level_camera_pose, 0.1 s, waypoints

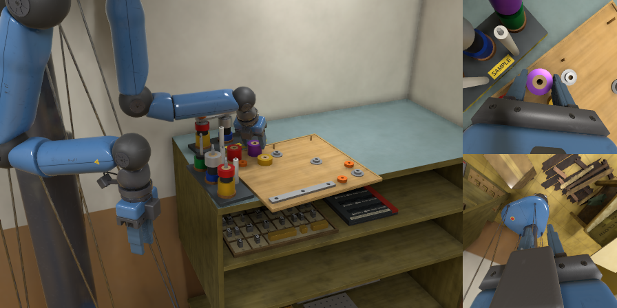R -203 684 915, 0 100 0, -35 0 -94, 30. L 70 760 1566, 18 88 44, 92 0 -38, 48. Base. Camera 808, -1 46 89, 100 1 0
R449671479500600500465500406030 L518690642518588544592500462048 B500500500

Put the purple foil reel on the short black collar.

L513673638518588544592500462043
